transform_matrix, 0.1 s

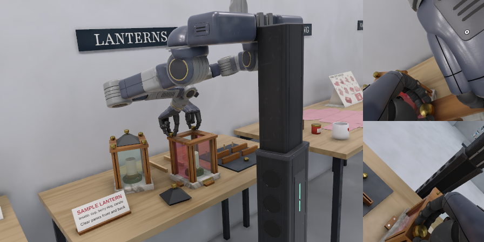R 401 -150 227, 0 1 -100, -100 -1 0, 19, tips 15 29 124, 24 62 126, 6 64 125, -10 41 66, -21 39 59. L 420 -21 226, 0 0 -100, -100 -9 0, 18, tips 15 -30 124, 24 -63 126, 6 -62 125, -10 -40 65, -21 -39 59. Base. Camera -525 884 591, 68 -70 -23, -73 -68 -8
right matrix: 0.015 -1.000 0.000 0.401 -1.000 -0.015 0.006 -0.150 -0.006 0.000 -1.000 0.227; gripper: 0.019; thumb: 0.015 0.029 0.124; index: 0.024 0.062 0.126; middle: 0.006 0.064 0.125; ring: -0.010 0.041 0.066; little: -0.021 0.039 0.059
left matrix: 0.089 -0.996 -0.002 0.420 -0.996 -0.089 -0.001 -0.021 0.001 0.002 -1.000 0.226; gripper: 0.018; thumb: 0.015 -0.030 0.124; index: 0.024 -0.063 0.126; middle: 0.006 -0.062 0.125; ring: -0.010 -0.040 0.065; little: -0.021 -0.039 0.059
base: 0.000 0.000 0.000

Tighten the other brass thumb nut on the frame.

right matrix: -0.278 -0.960 0.001 0.401 -0.960 0.278 0.006 -0.150 -0.006 0.001 -1.000 0.226; gripper: 0.003; thumb: 0.016 0.042 0.121; index: 0.022 0.057 0.124; middle: 0.006 0.057 0.123; ring: -0.010 0.041 0.063; little: -0.020 0.039 0.056
left matrix: -0.180 -0.984 -0.003 0.420 -0.984 0.180 0.000 -0.021 0.001 0.003 -1.000 0.226; gripper: 0.002; thumb: 0.016 -0.047 0.119; index: 0.023 -0.055 0.123; middle: 0.006 -0.055 0.122; ring: -0.010 -0.040 0.062; little: -0.020 -0.040 0.056
